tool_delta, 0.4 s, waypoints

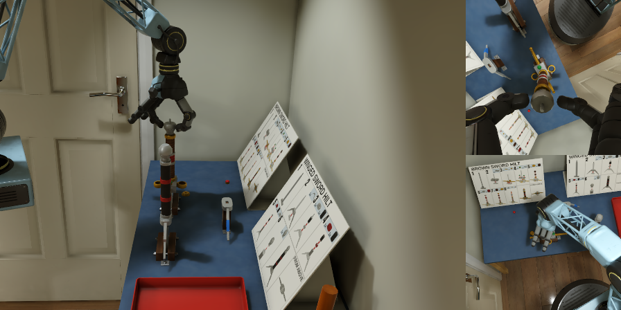R -178 509 1466, 0 100 0, -89 0 45, 47, tips 0 -37 158, 30 125 157, 0 34 160, -30 122 159. Camera 791, 2 37 93, 100 -4 0

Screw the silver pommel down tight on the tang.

R501500500500500432501t500500500i500500500m500501499r500502498
